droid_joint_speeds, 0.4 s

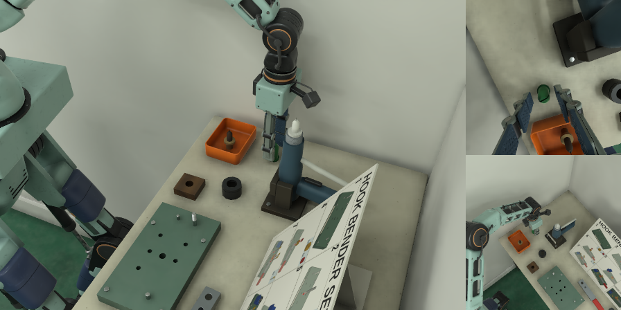R joints -44 54 -32 88 35 49 11, 545 213 41, 0 -1 -100, -22 -98 1, 44. Torso joints 372. Base. Camera 682 -602 791, -20 70 -69, 96 27 0

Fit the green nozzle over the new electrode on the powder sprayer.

[0.00, 0.00, 0.01, 0.00, 0.00, -0.01, -0.02, 0.92, 0.000, 0.000, 0.000, 0.000]
